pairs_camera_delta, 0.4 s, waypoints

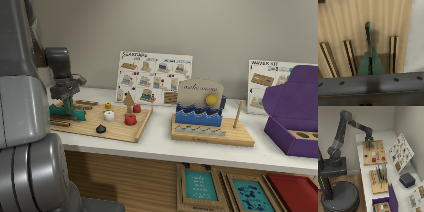R -387 21 702, -5 91 41, -17 40 -90, 5. Base. Camera 377, 5 -91 -41

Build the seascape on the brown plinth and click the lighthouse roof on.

position x=+21 y=-52 z=-27 grip=-5 | base forward=+0 left=+0 turn_left=+0.0
